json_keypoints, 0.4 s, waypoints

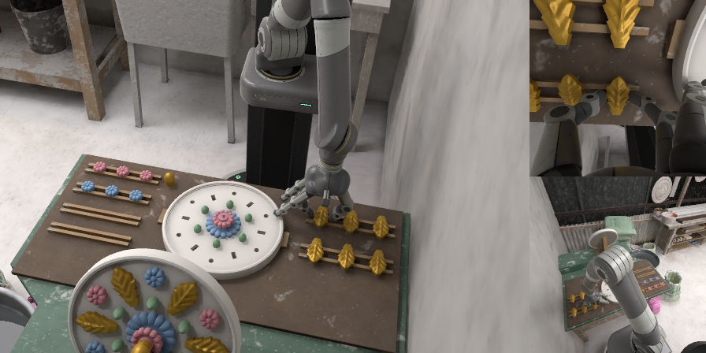R 446 178 815, 0 0 -100, -5 -100 0, 37, tips 0 -32 176, 30 114 166, 0 28 178, -30 110 169. Camera 1484 138 1959, -70 -8 -70, -16 99 4
{"arm": {"points": [446.2, 178.7, 934.5, 447.5, 206.6, 814.4, 444.7, 149.7, 814.6], "thumb": [0.0, -31.8, 175.9], "index": [30.3, 114.1, 166.0], "middle": [0.0, 28.5, 177.8], "ring": [-30.3, 109.6, 169.1]}}

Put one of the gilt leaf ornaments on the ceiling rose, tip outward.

{"arm": {"points": [446.4, 176.0, 965.3, 446.9, 197.6, 845.4, 446.4, 155.4, 845.2], "thumb": [0.0, -21.2, 173.1], "index": [30.3, 106.2, 171.6], "middle": [0.0, 12.7, 173.0], "ring": [-30.3, 105.3, 172.3]}}
